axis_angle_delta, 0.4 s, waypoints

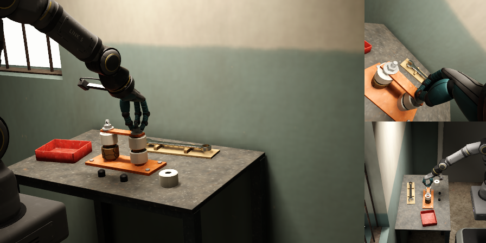R 504 -41 906, 0 -1 -100, 100 -6 0, 3, tips 21 36 101, 19 48 103, 5 55 106. Base. Camera -610 -860 1319, 82 50 -28, 51 -86 -6

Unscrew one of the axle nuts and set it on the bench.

position: 0.0 -0.3 0.1; rotation: 0.00 0.00 1.00 40.0; gripper: 0.0; thumb: -0.7 0.3 -0.1; index: 0.0 -0.1 0.0; middle: 0.0 -0.8 -0.3
base: 0.0 0.0 0.0
